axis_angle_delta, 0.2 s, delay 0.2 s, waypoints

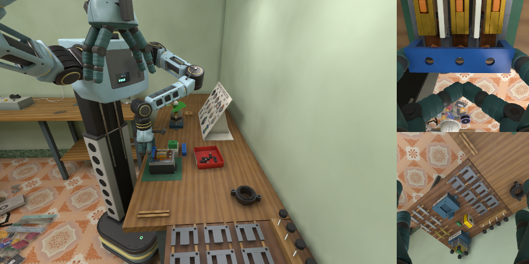R 400 -299 507, 0 0 -100, 18 98 0, 112, tips 19 -66 131, 19 66 131, -19 66 132, -19 -66 131. L 238 -76 92, 2 1 -100, 49 -87 0, 82, tips 18 46 130, 19 -52 131, -19 -5 124, -19 5 124. Base. Camera 721 -604 582, -36 80 -48, 91 42 3

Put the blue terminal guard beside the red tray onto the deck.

right position: 0.0 0.0 0.0; rotation: 0.77 0.14 0.62 0.7; thumb: 0.0 0.0 0.0; ring: 0.0 0.2 0.0
left position: 0.0 0.0 -1.3; rotation: 0.26 0.94 -0.20 0.1; gripper: 6.8; thumb: 0.0 -4.6 -1.2; index: 0.0 6.9 -2.6; middle: 0.0 2.6 -2.0; ring: 0.0 -2.6 -2.0
base: 0.0 -0.1 0.0
